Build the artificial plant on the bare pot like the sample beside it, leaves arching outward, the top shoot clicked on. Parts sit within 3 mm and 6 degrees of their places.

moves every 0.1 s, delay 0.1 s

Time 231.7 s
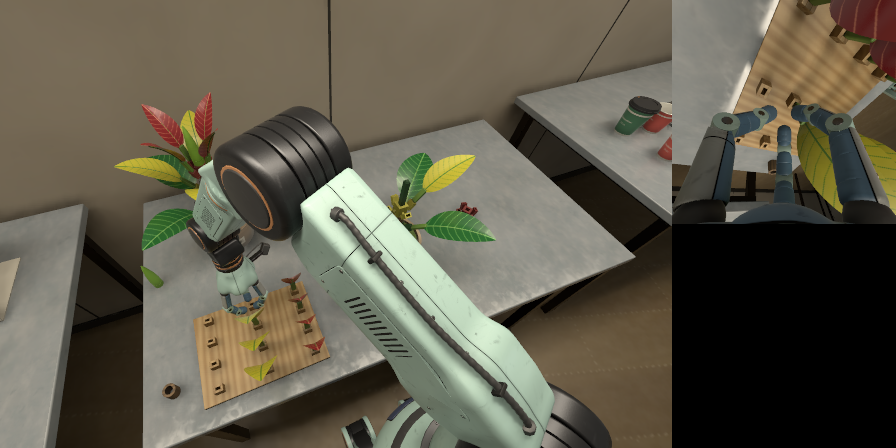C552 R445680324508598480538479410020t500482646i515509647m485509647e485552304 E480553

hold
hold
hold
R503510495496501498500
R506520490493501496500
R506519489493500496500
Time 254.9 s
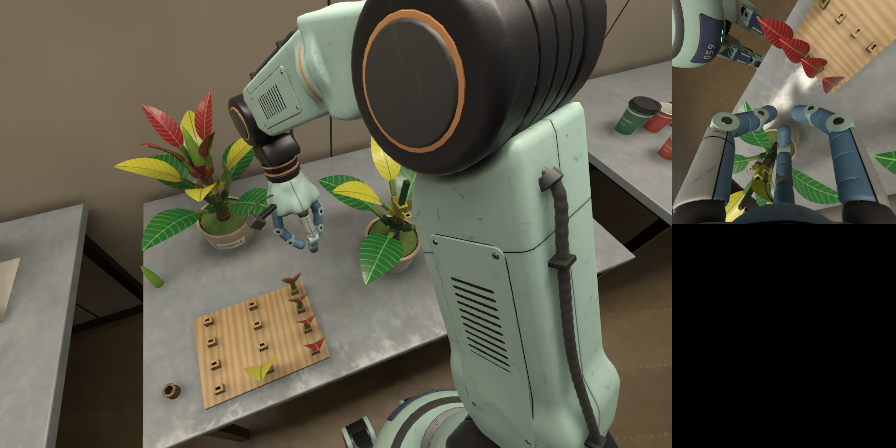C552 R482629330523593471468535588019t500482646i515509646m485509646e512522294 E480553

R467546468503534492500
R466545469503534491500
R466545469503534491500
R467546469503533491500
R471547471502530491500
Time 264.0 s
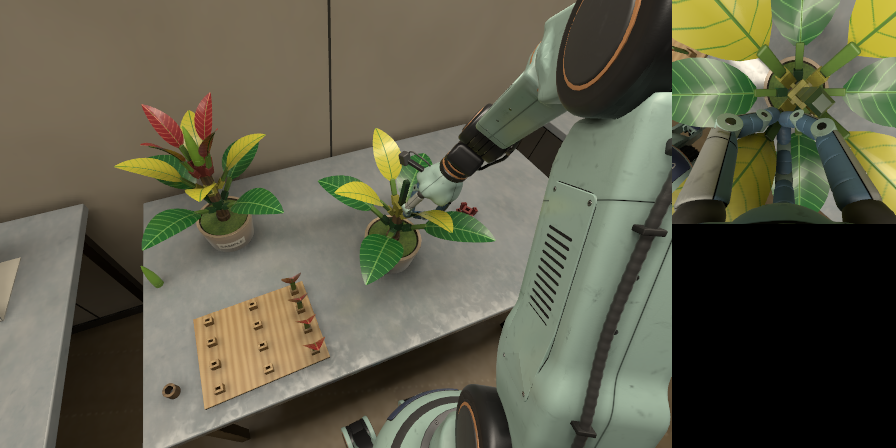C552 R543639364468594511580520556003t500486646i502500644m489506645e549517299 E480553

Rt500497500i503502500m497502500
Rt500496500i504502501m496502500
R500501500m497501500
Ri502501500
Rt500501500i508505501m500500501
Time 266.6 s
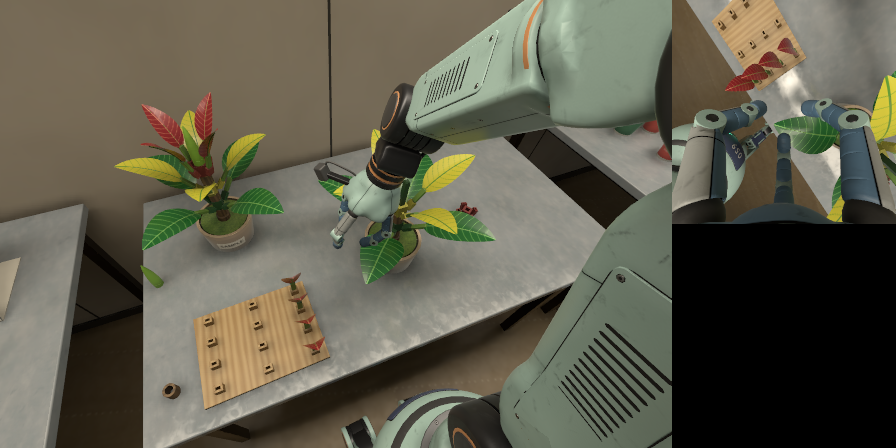C552 R499619328469595492562526574046t500469646i527516647m473515647e540505269 E480553

R448518462497494501500
R447521465497495500500
R446524467497497500500
R446527470497498499500
R446530473498499499500
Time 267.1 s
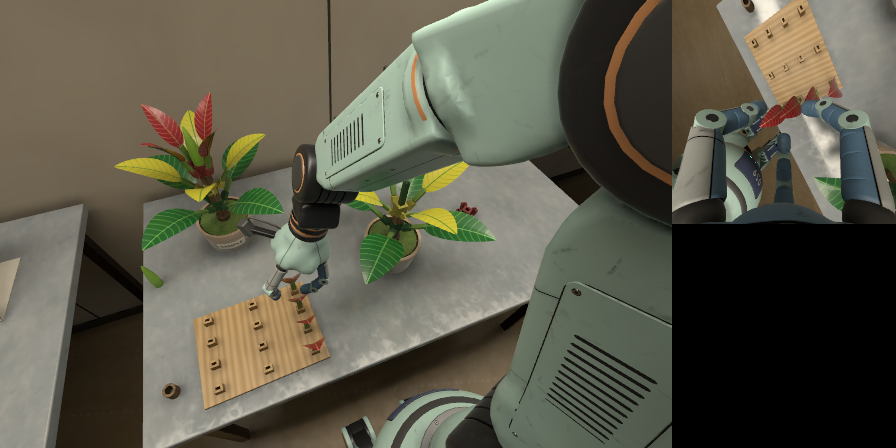C552 R471631309472595485556529578046t500469646i527516647m473515647e529508275 E480553

R445532475498499498500
R445533476498500498500
R446534478499501498500
R446535478499501498500
R446535477498501498500
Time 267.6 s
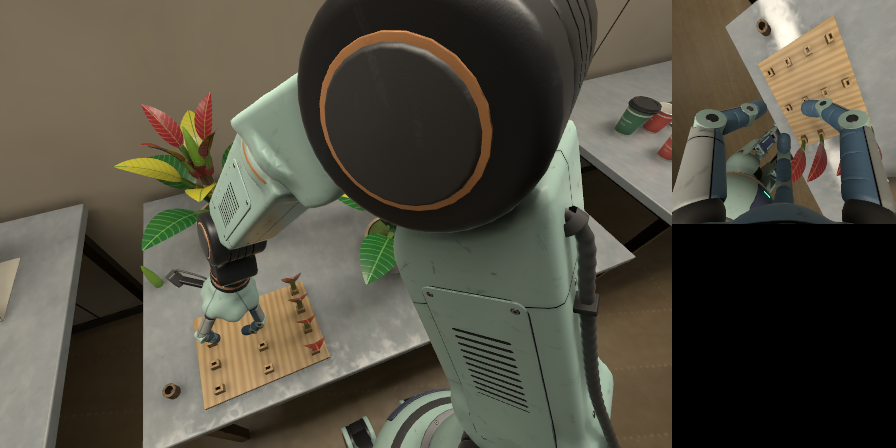C552 R443648297477596483558527577046t500469646i527516647m473515647e504520283 E480553

R447534477498500498500
R447534478499500498500
R448535478499501498500
R451537479499501498500
R456538481499501498500
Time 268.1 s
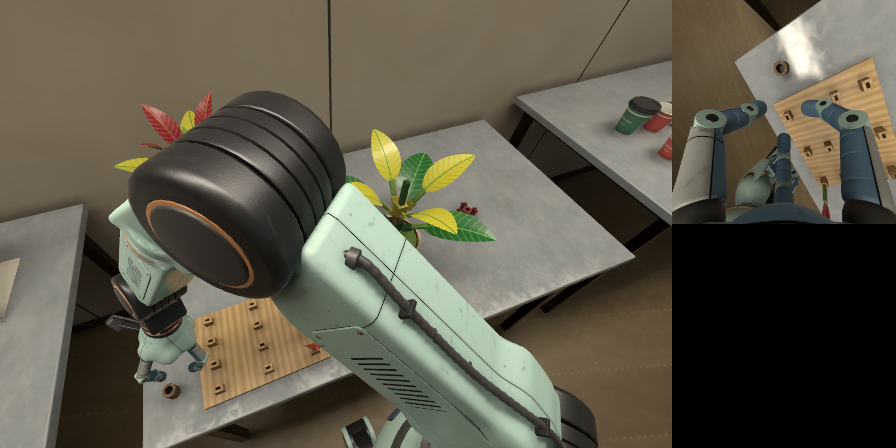C552 R415666285483597481559526576046t500469646i527516647m473515647e479540282 E480553

R467538484
R478536488500500500500
R489526493
R495517496
R498508498
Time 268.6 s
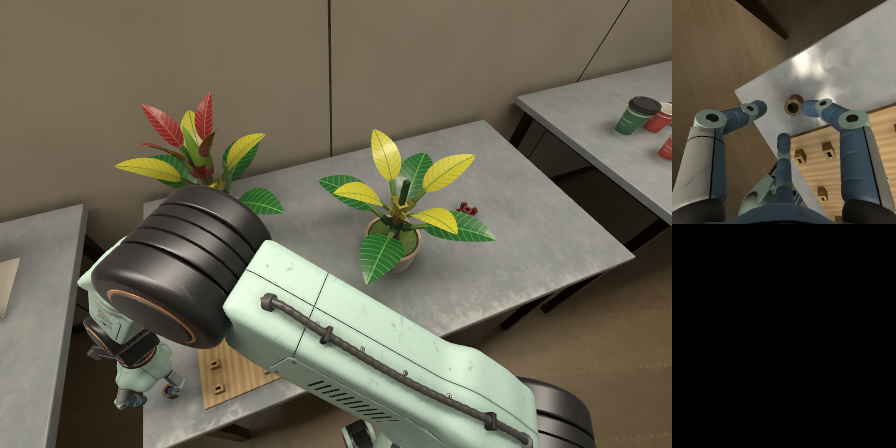C552 R404682279484597480560525576046t500469646i527516647m473515647e468554280 E480553

hold
hold
hold
hold
R500509500499501500500
R500517499
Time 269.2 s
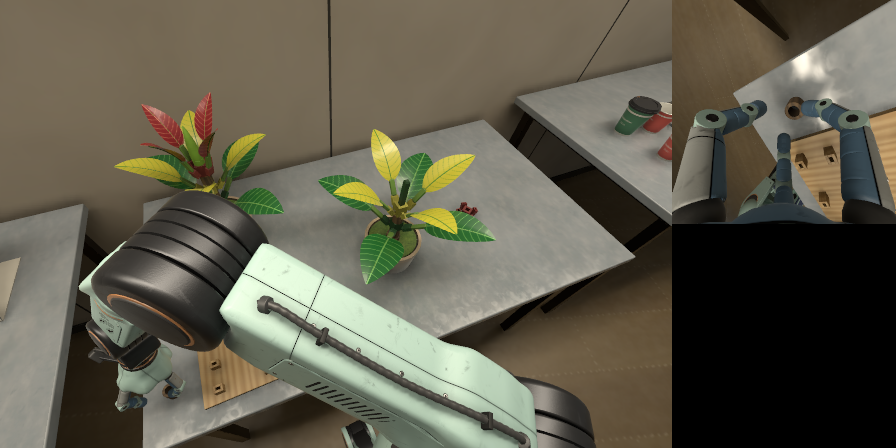C552 R404684279484597480560526575046t500469646i527516647m473515647e467556280 E480553

R499520498
R498518497i499499500m501500500
R498514497t500504499i495497498m505497498
R499509498t500504500i496498500m504498500
R499505500t500509500i496498500m504498500
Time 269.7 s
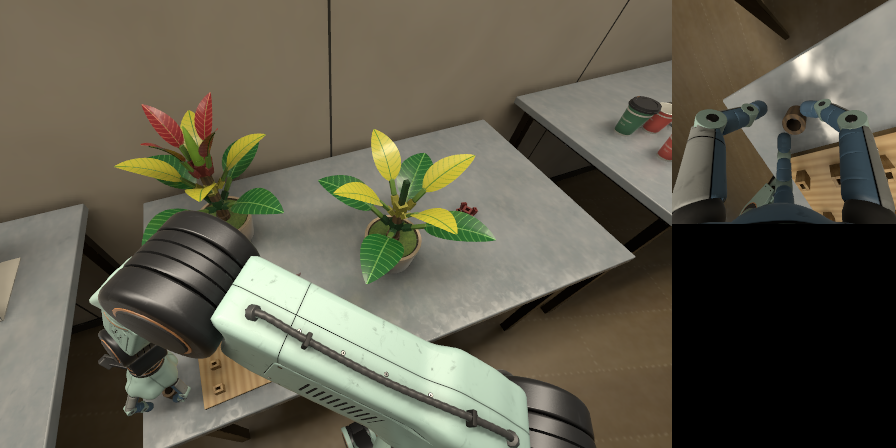C552 R403692278484597480561526575039t500472646i524514646m476514646e465562280 E480553

R500502501t500503501m502499501
Rt500504500i497498500m503498500
R501500501t500503500i497498500m504498500
Ri497498500m504498500
R501500501t500502499i498499499m503499499
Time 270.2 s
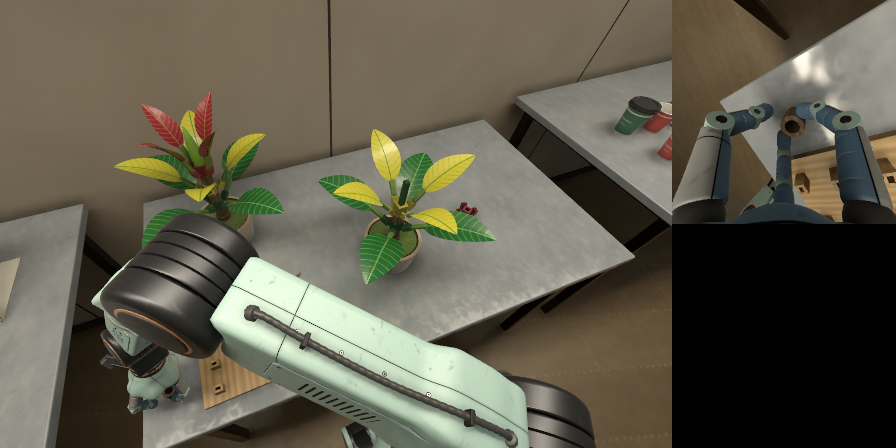C552 R403693278484597480561526575030t500479646i521512647m479512647e464563280 E480553

Rt500504498i493496497m507496497
Rt500508496i488494494m512494494
Ri487494494m512493494
hold
hold
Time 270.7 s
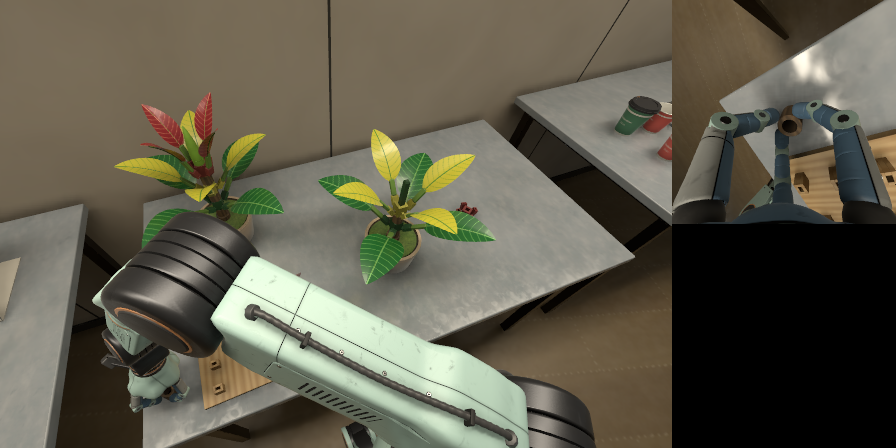C552 R404693278484597480561526575021t500486643i520508645m480507645e465563280 E480553

R502487502
R504473504
R507459508
R512451512m512498496
R524450519
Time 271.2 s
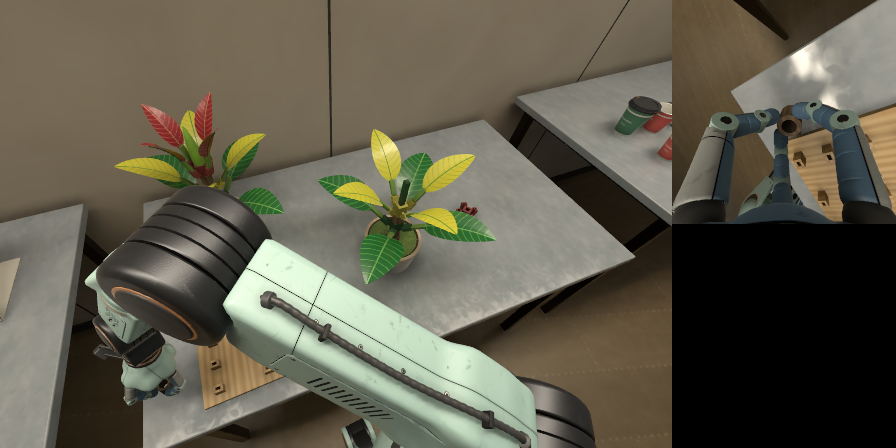C552 R407676282483596480561526575021t500486643i519508645m480507645e472550281 E480553

R537457525501501499500
R545463529501502499500m512498495
R549466530501502498500
R551467531501502498500
R550468531502502499500
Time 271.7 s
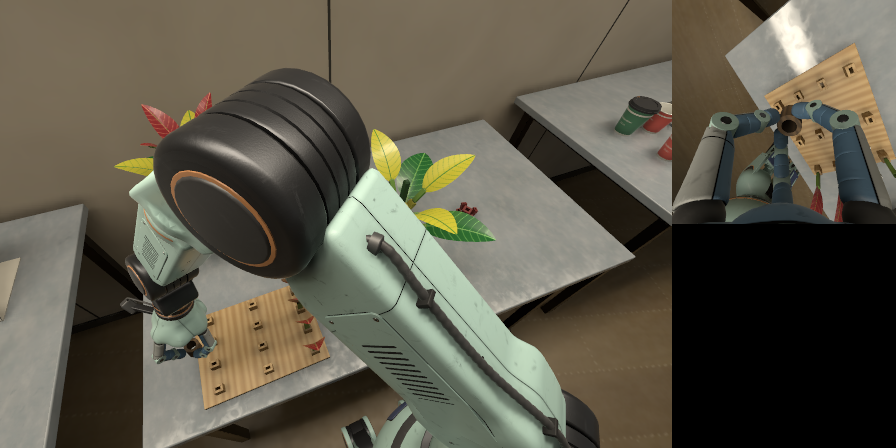C552 R431656296484597482563524574021t500486643i520507645m481507645e492529285 E480553

R550468531502502499500
R551467531501502498500
R550468531501502498500
R550468531502502498500m512499496
R551468531502502498500
